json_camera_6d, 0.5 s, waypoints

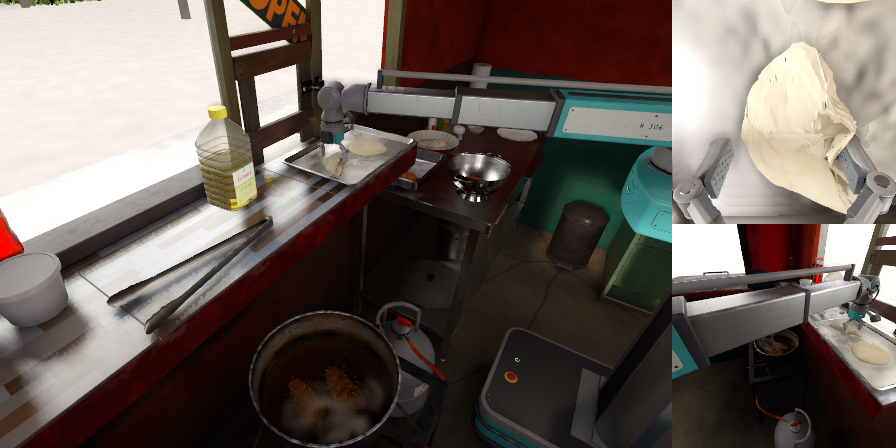R -8 -197 1154, 2 79 61, 82 33 -46, 70. Camera 1628, 0 -82 -57
{"arm": {"position": [-0.008, -0.197, 1.154], "rotation": [0.566, -0.509, 0.648, 0.824, 0.331, -0.459], "gripper": 0.070}}

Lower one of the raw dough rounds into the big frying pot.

{"arm": {"position": [-0.008, -0.204, 1.149], "rotation": [0.569, -0.507, 0.648, 0.822, 0.334, -0.460], "gripper": 0.070}}
